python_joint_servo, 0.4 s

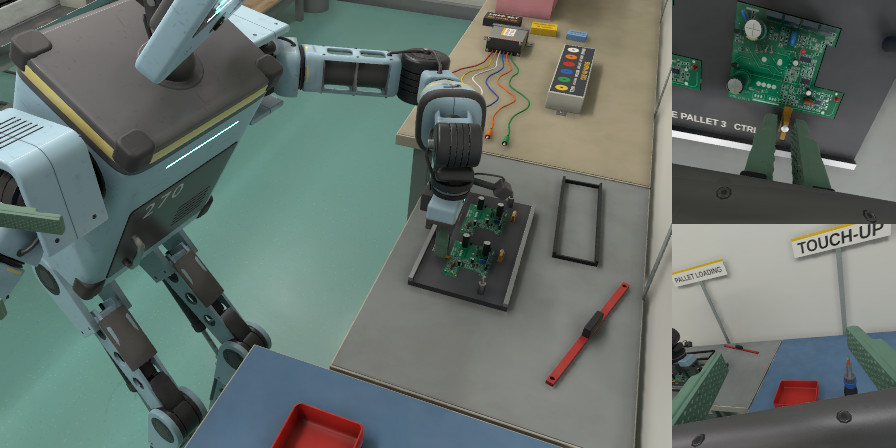R joints 34 54 72 137 -76 81 7, 331 -412 1207, 90 44 -7, 44 -90 -1, 110. L joints 113 42 -80 102 -95 96 70, 521 202 882, 0 0 -100, 18 -98 0, 15. Torso joints 360. Camera 835 -645 1624, -42 66 -62, 84 54 1
right.servo_j([0.587, 0.939, 1.261, 2.391, -1.323, 1.407, 0.129])
right.gripper.move(0.110)
left.servo_j([1.965, 0.727, -1.392, 1.777, -1.654, 1.672, 1.218])
left.gripper.move(0.015)
torso.move(0.360)

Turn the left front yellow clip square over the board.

left.servo_j([1.989, 0.811, -1.364, 1.809, -1.617, 1.704, 0.732])
